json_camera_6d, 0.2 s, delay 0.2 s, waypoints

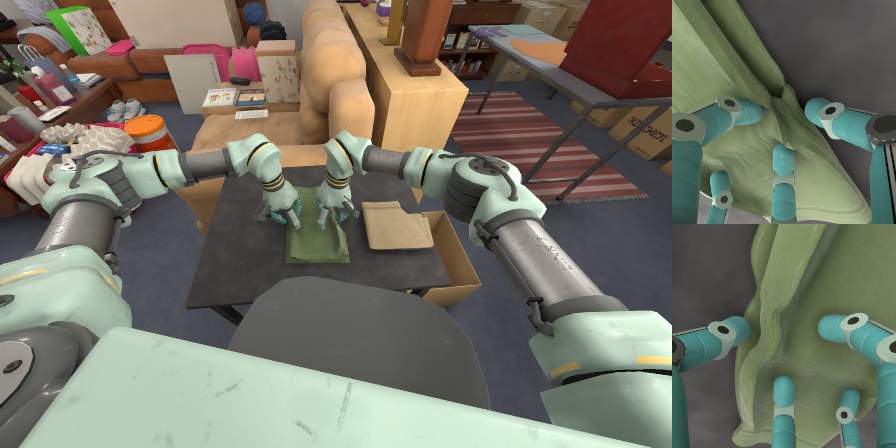R -23 -19 694, -17 60 78, -98 -4 -18, 57, tips 0 -36 146, 32 18 147, -32 18 147. L -137 -14 692, 14 59 80, -99 14 7, 37, tips 0 26 147, 23 -13 147, -23 -13 147. Base. Camera 563, 0 -60 -80
{"right": {"position": [-0.023, -0.019, 0.694], "rotation": [0.074, 0.799, -0.597, -0.982, -0.045, -0.182], "gripper": 0.057, "thumb": [0.000, -0.036, 0.146], "index": [0.032, 0.018, 0.147], "middle": [-0.032, 0.018, 0.147]}, "left": {"position": [-0.137, -0.014, 0.692], "rotation": [0.075, 0.798, -0.599, -0.987, 0.145, 0.069], "gripper": 0.037, "thumb": [0.000, 0.026, 0.147], "index": [0.023, -0.013, 0.147], "middle": [-0.023, -0.013, 0.147]}, "base": [0.000, 0.000, 0.000]}

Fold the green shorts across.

{"right": {"position": [-0.026, -0.017, 0.698], "rotation": [0.074, 0.797, -0.599, -0.972, -0.076, -0.221], "gripper": 0.000, "thumb": [0.000, -0.011, 0.137], "index": [0.000, 0.000, 0.132], "middle": [0.000, 0.000, 0.132]}, "left": {"position": [-0.137, -0.012, 0.695], "rotation": [0.072, 0.798, -0.598, -0.989, 0.137, 0.064], "gripper": 0.038, "thumb": [0.000, 0.029, 0.147], "index": [0.023, -0.013, 0.147], "middle": [-0.023, -0.013, 0.147]}, "base": [0.000, 0.000, 0.000]}
